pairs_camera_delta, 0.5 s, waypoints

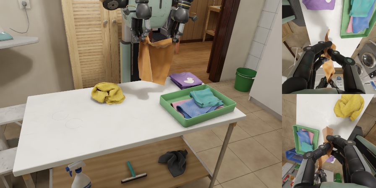R 4 -260 934, 0 90 43, -69 -31 65, 0, tips 0 -3 142, 23 2 144, 0 13 148, -23 2 144. L 165 -273 1007, -24 89 40, 33 46 -83, 0, tips 0 4 143, 23 -1 144, 0 -13 149, -23 -1 144. Base. Camera 1374, 3 -86 -51

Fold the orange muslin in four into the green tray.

R: position x=+2 y=+15 z=+8 rotation rx=+0.0 ry=+13.3 rz=+6.2 thumb thumb_x=+0 thumb_y=+7 thumb_z=-3 index index_x=+0 index_y=+0 index_z=+0 middle middle_x=+0 middle_y=-11 middle_z=-4 ring ring_x=+0 ring_y=+0 ring_z=-1 | L: position x=+5 y=-4 z=-5 rotation rx=+0.8 ry=+0.8 rz=-8.6 thumb thumb_x=+0 thumb_y=-9 thumb_z=-5 index index_x=+0 index_y=-1 index_z=+0 middle middle_x=+0 middle_y=+14 middle_z=-5 ring ring_x=+0 ring_y=+0 ring_z=+0 | base forward=+0 left=+0 turn_left=+0.0
